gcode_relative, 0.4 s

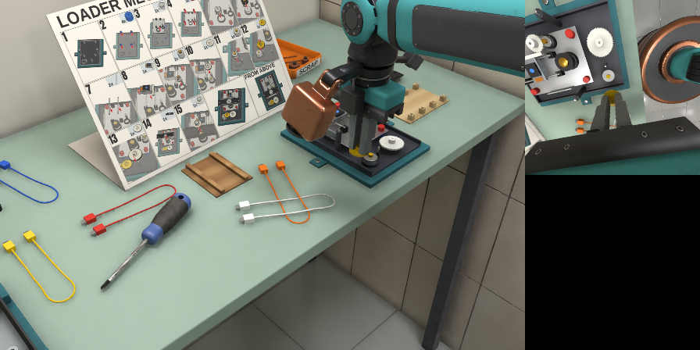R 397 273 919, 0 1 -100, -63 -78 0, 11. Base. Camera -414 302 1460, 79 13 -61, 16 -99 0

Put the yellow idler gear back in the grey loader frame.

G91 G1 X30.2 Y-24.6 Z-9.1 A0.0 B0.0 C0.0 S0.0
